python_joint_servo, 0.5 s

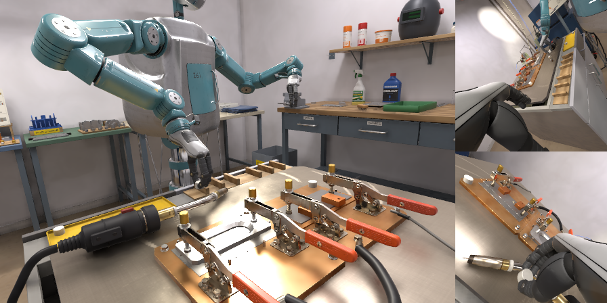R joints 3 86 -49 132 7 -63 106, 311 -399 869, 0 0 -100, 87 -49 -1, 17, tips 15 32 124, 23 63 125, 6 64 125. L joints 25 53 -11 102 97 -82 -55, 424 285 1004, 4 -17 -98, -24 96 -18, 96, tips 15 12 123, 21 -106 124, 4 -106 125. Torso joints 370. Base. Camera 670 -1003 1119, -40 88 -24, 92 40 -6
right.servo_j([0.059, 1.494, -0.847, 2.303, 0.115, -1.094, 1.856])
right.gripper.move(0.017)
right.move_thumb(0.015, 0.032, 0.124)
right.move_index(0.023, 0.063, 0.125)
right.move_middle(0.006, 0.064, 0.125)
left.servo_j([0.441, 0.919, -0.191, 1.780, 1.687, -1.430, -0.964])
left.gripper.move(0.096)
left.move_thumb(0.015, 0.012, 0.123)
left.move_index(0.021, -0.106, 0.124)
left.move_middle(0.004, -0.106, 0.125)
torso.move(0.370)
base.move(0.000, 0.000, 0.000)

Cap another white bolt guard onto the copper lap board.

right.servo_j([0.425, 1.181, -0.832, 1.948, 0.383, -1.130, 1.418])
right.gripper.move(0.002)
right.move_thumb(0.016, 0.042, 0.121)
right.move_index(0.023, 0.058, 0.124)
right.move_middle(0.006, 0.059, 0.123)
left.servo_j([0.440, 0.918, -0.191, 1.778, 1.687, -1.430, -0.966])
